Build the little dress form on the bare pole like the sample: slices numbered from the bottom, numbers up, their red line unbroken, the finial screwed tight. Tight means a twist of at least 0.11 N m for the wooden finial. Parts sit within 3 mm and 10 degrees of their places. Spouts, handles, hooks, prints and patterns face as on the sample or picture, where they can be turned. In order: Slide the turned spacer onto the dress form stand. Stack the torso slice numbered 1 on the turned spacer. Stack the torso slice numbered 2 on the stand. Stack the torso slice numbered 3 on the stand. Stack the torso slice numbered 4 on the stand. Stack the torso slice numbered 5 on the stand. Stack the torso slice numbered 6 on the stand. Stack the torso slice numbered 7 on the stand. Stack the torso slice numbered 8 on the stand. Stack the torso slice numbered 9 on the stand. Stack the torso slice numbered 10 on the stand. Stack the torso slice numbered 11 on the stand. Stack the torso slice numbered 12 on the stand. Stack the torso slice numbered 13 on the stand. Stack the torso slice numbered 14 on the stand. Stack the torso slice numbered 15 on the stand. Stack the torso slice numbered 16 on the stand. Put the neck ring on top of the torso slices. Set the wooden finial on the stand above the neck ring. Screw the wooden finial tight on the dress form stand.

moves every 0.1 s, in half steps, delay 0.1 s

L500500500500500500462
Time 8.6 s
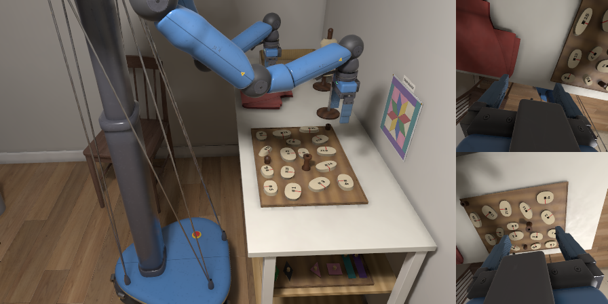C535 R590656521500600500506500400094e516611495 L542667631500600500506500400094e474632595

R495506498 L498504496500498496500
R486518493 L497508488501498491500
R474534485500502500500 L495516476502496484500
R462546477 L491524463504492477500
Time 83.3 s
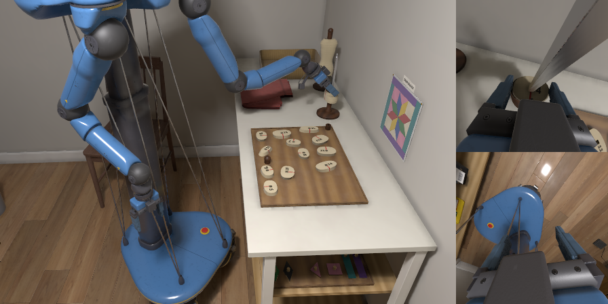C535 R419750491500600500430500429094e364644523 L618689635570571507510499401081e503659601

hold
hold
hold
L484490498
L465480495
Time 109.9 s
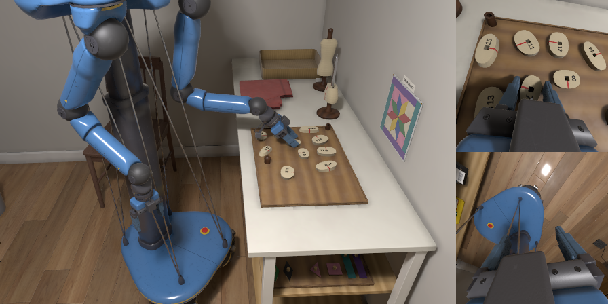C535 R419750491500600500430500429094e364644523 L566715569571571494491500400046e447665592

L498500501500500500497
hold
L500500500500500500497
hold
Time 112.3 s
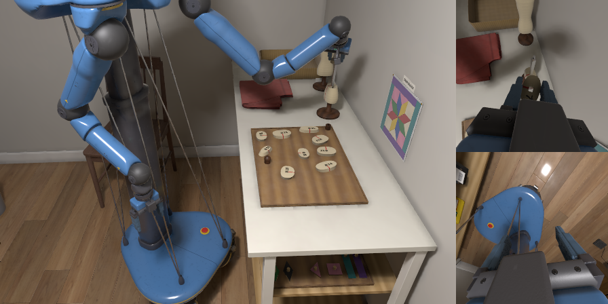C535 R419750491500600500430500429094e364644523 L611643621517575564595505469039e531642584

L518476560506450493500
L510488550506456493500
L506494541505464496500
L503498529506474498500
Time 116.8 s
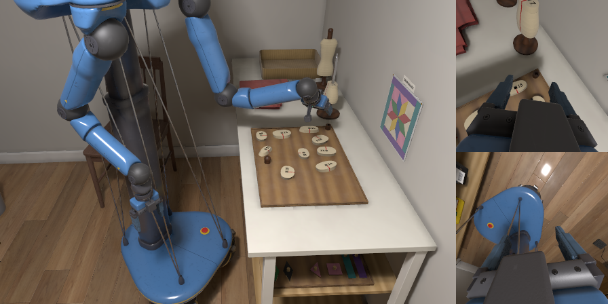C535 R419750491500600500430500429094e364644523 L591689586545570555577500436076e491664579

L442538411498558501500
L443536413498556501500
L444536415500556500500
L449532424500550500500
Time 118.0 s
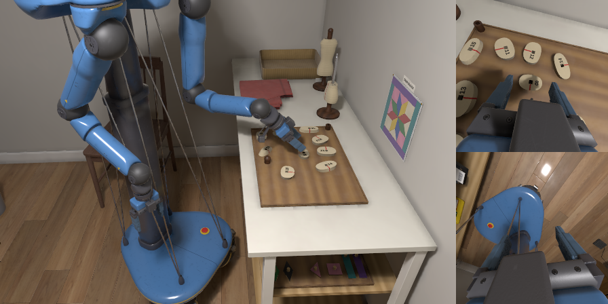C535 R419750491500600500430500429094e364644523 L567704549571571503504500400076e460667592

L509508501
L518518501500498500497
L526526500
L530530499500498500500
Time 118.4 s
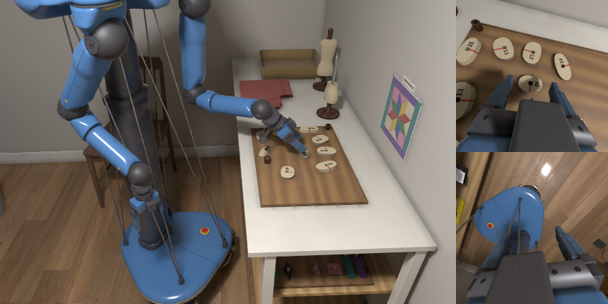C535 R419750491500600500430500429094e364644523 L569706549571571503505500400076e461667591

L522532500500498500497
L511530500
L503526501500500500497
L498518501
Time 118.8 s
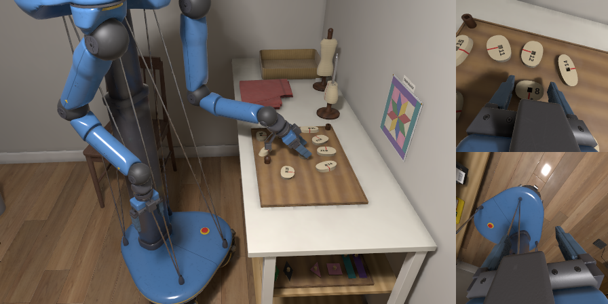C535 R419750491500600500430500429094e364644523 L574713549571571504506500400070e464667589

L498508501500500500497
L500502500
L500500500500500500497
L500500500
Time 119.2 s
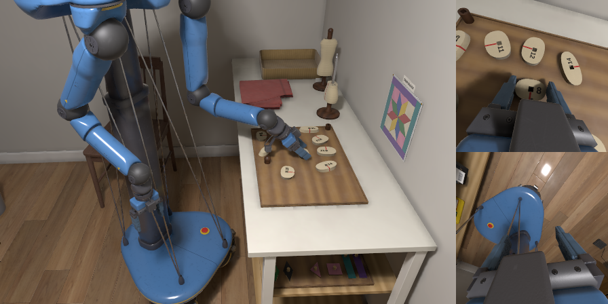C535 R419750491500600500430500429094e364644523 L573715549571571504506500400064e464667589

L500500500500500500497
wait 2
L500500500500500500497
L500496500
L500482500
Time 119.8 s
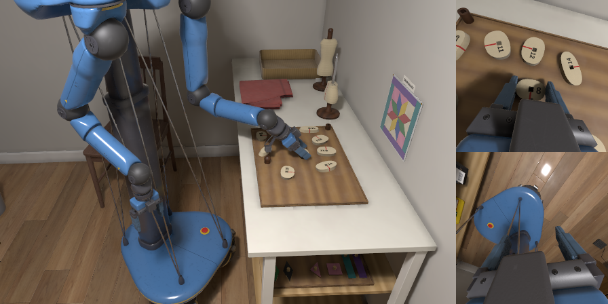C535 R419750491500600500430500429094e364644523 L573715549571571504506500400059e464667589

L502462504500500500497
L510438520
L521420541
L532412563
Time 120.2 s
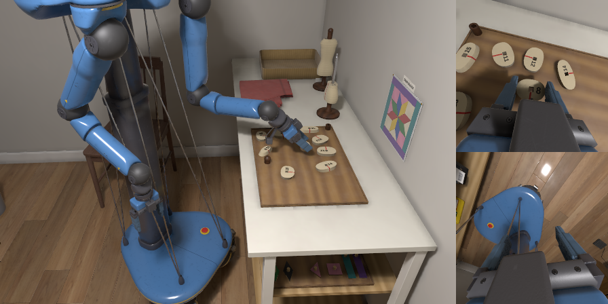C535 R419750491500600500430500429094e364644523 L575705552571571504506500400057e464667589

L539408575
L542408582502498499500
L546410585
L546412585
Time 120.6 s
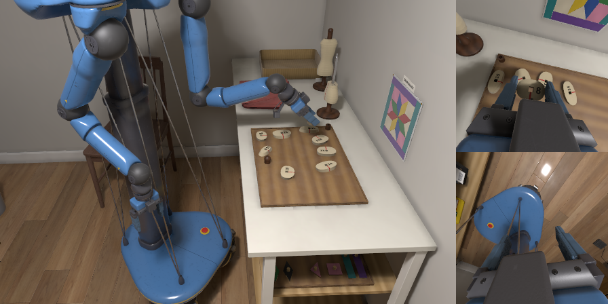C535 R419750491500600500430500429094e364644523 L584685569571571504506500400057e467667587

L544412586500498500500
L544412586
L544412586
L545414588
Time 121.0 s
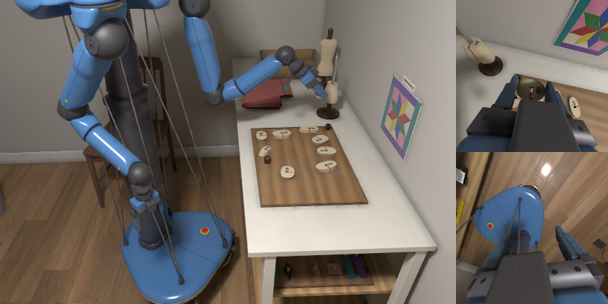C535 R419750491500600500430500429094e364644523 L594665588571571505507500400057e482666586

L547414589502496499500
L548420591
L549428594
L549438599
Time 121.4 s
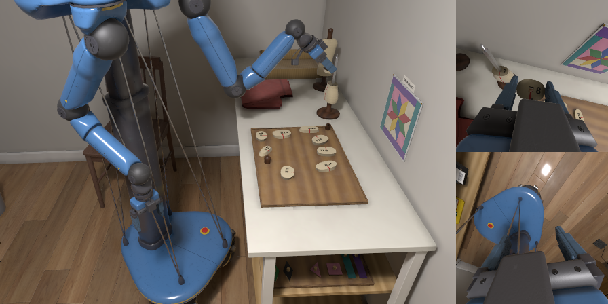C535 R419750491500600500430500429094e364644523 L604647608571570506508500400057e502660592

L549452599500498500500
L545474590
L537492574
L528498551
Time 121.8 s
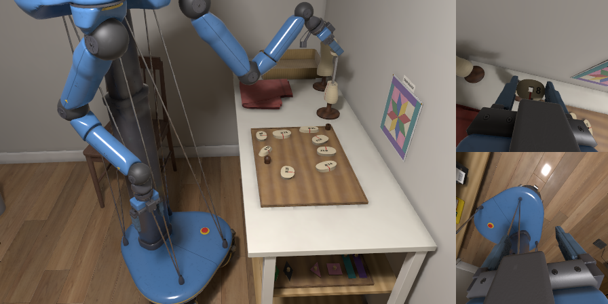C535 R419750491500600500430500429094e364644523 L615638629570571506509500400057e517651604

L517500532
L509502516
L502500506
hold
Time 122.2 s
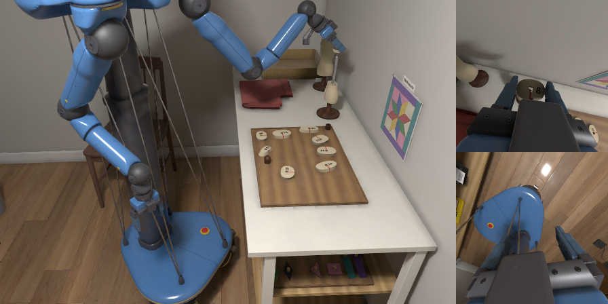C535 R419750491500600500430500429094e364644523 L618638635571571506509500400057e520648608

hold
L499510498
L498518496498502501500
L499520498
L500520500
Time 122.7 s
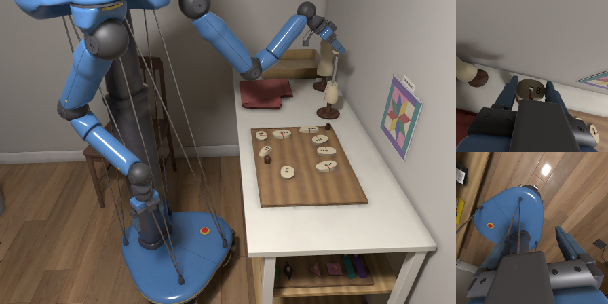C535 R419750491500600500430500429094e364644523 L618640635570571506508500400057e519649608

L500522500
L500524500
L500522500
L499524498
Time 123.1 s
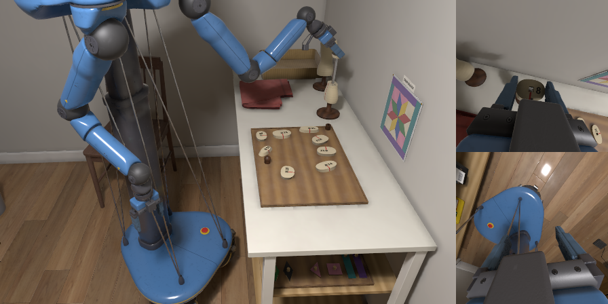C535 R419750491500600500430500429094e364644523 L618645635570571505508499400057e517650607

L499540498
L500548500
L500560500
L500570500500500500508
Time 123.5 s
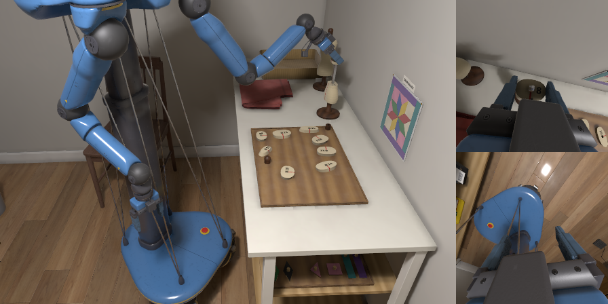C535 R419750491500600500430500429094e364644523 L618653635570571505508499400059e513653605

L500572500
L500570500
L500558500
L500542500502500499508
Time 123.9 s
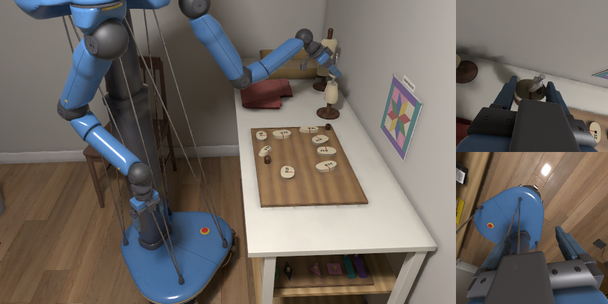C535 R419750491500600500430500429094e364644523 L618669635570571505508499400061e508656603

L500530500
L500520500500500500513
L500510500
hold
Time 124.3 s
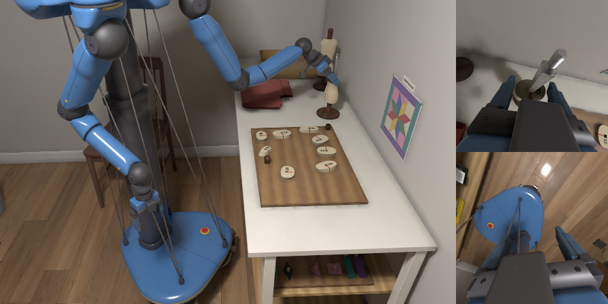C535 R419750491500600500430500429094e364644523 L618677635570571505508500400074e506658602

hold
hold
hold
L484490498
L464482495
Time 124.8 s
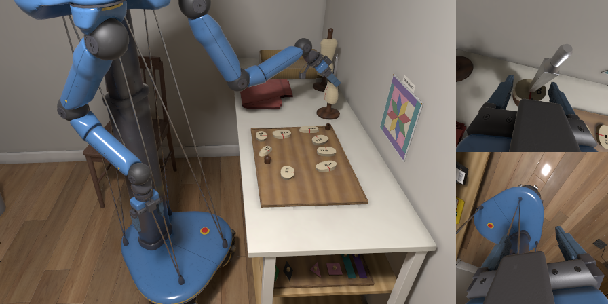C535 R419750491500600500430500429094e364644523 L618677635570571505508500400074e506658602

L440482490499506503500
L423488482500516506500
L414514468500532511500
L412542460501546517497
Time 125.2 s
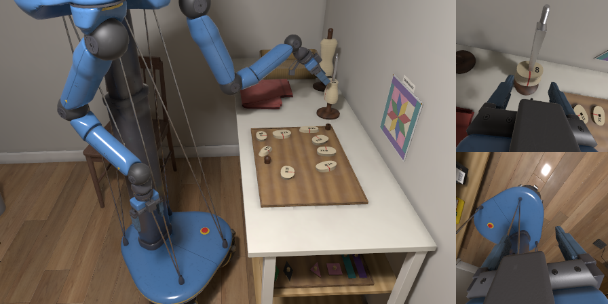C535 R419750491500600500430500429094e364644523 L603674632568573500499500400074e498661600

L416558454502554521500
L423564454504554520500
L425562455505552517500
L429558458507550517497
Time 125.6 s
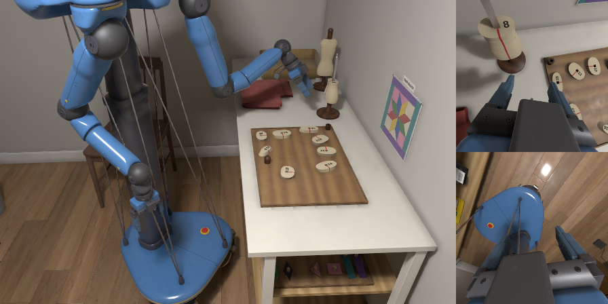C535 R419750491500600500430500429094e364644523 L585686622553582478461500408071e489664598

L438550465506542515500
L449540471506534510497
L463528478506524508500
L475518486504516505497
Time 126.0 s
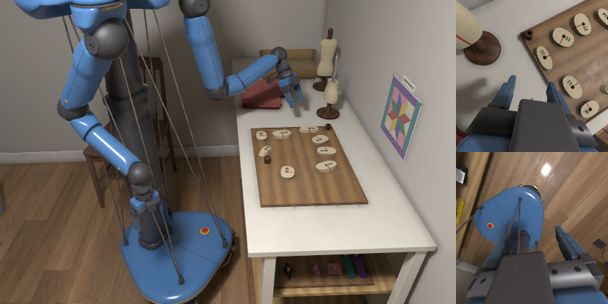C535 R419750491500600500430500429094e364644523 L573696615537587469436500423065e484665596

L489510494
L497502499
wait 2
R500498500
R500490500e500490500 L500490500e503490501
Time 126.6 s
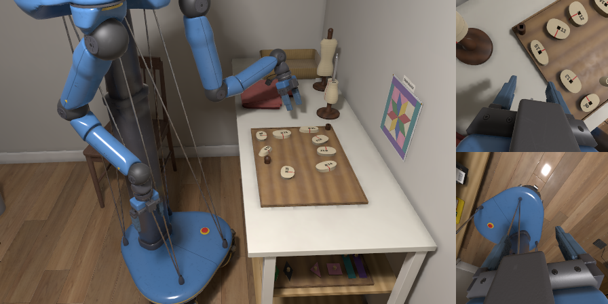C535 R419750491500600500430500429094e364644523 L570698614534588468432500427062e483666595

R500476500e500476500 L500474500e503474501
R500462500e500462500 L500460500e503462501
R500452500e496456502 L500452500e503458503
R500450500e496456502 L500450500e505458502
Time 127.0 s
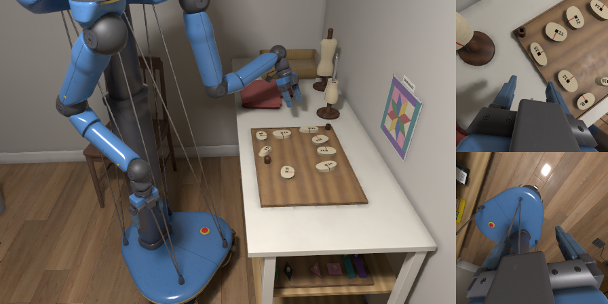C535 R419745491500600500430500429094e363639524 L570693614534588468432499427062e483661595

R498456501e498458501 L500456500e503460501
R498460501e500460500 L500460500e503460501
R500462500e500460500 L500462500e503460501
R500468500e504464498 L500468500e500460500
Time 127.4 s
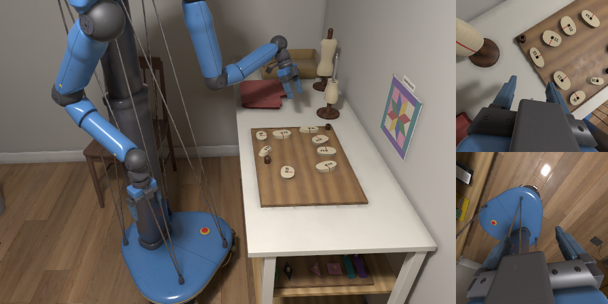C535 R419735491500600500430500429094e363629524 L570683614534588468432500427062e483652595

R500482500e506474498 L499482498e499468498
hold
hold
hold
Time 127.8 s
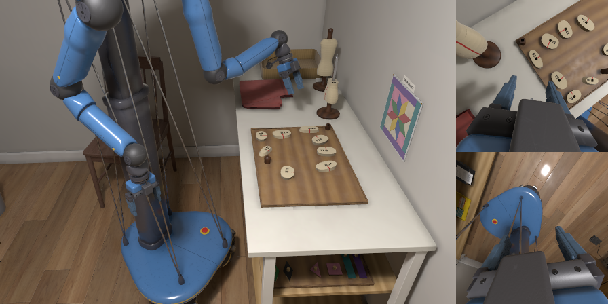C535 R418730491500600500430500429094e364624523 L570678613534588468432500427062e483646595

hold
L497498499500502500500
L488506492497508499500
L473516483497516497500
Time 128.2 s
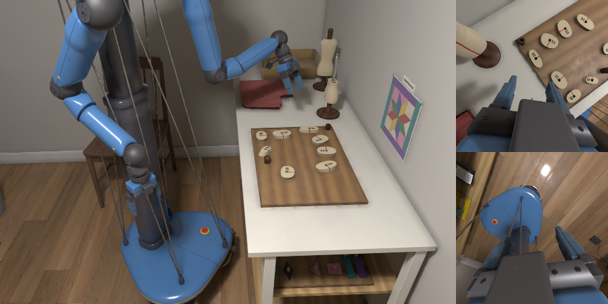C535 R419730491500600500430500429094e364624523 L570678613534588467431499428062e483646595

L452528468493528494500
L434538456488538492500
L422548446485546491500
L413554441483552490500
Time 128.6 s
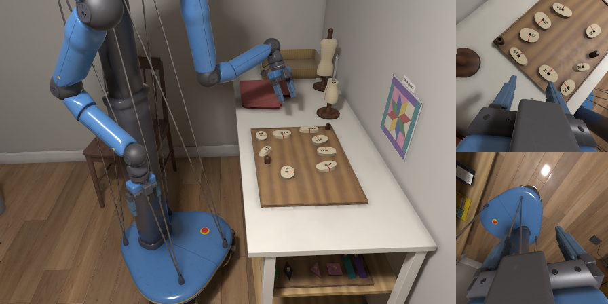C535 R419730491500600500430500429094e364624523 L558686605529584454416499446062e476647591

L413554441481554490500
L416552443482552494500
L426544452486544497500
L441536461488536498500
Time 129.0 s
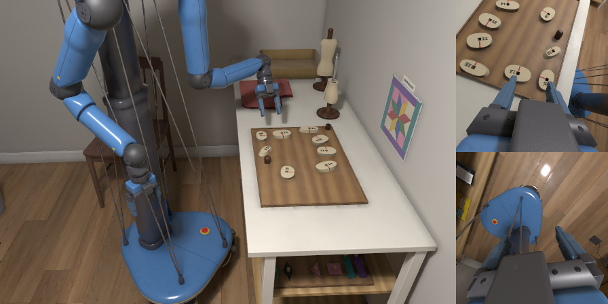C535 R419730491500600500430500429094e364624523 L539698592511575435402500483062e468647586

L458526472491526499500
L471518482494516500500
L486508493497508499500
hold
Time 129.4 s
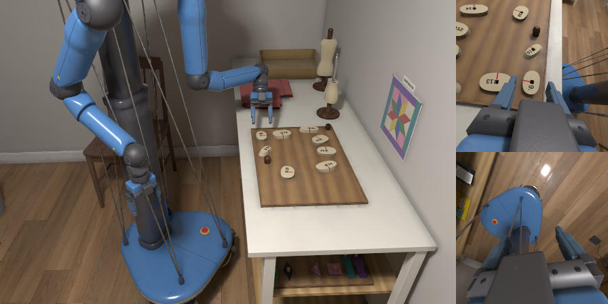C535 R419730491500600500430500429094e363624523 L531703587500571429400500500062e465647585

hold
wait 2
L499508492
L499516481500500500497
L500524474
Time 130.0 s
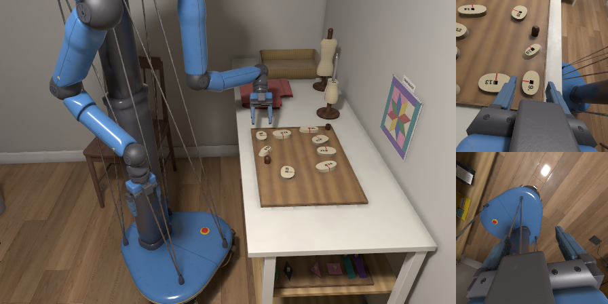C535 R419730491500600500430500429094e363624523 L531704586500571429400500501062e465647584

L499532470
L497534477500500500497
L500530489
L501524497500500500497
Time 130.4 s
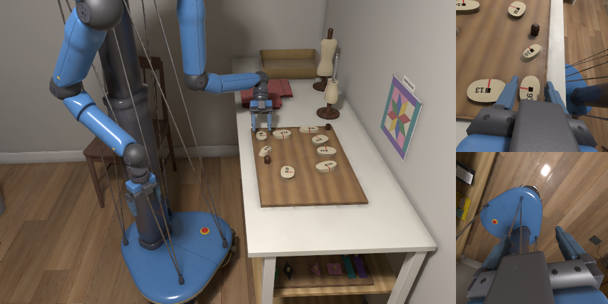C535 R419730491500600500430500429094e363624523 L530710581499571429400500501056e464647584

L500518500
L500510500500500500497
hold
L500500500500500500497
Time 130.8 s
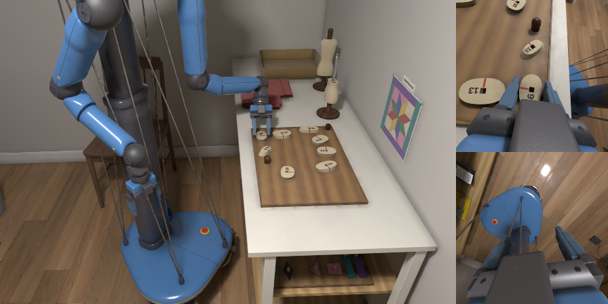C535 R419730491500600500430500429094e363624523 L530714580499571429400500501050e465647585

hold
L500498500500500500497
hold
L500500500
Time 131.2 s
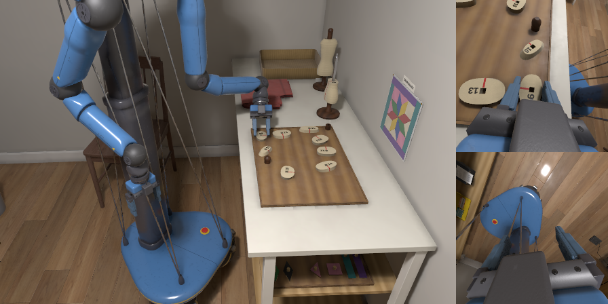C535 R419730491500600500430500429094e363624523 L530714580499571429400500501046e465647585

L500500500500500500497
L500496500
L500480500
L502464504503498501497
L515452515511488506500
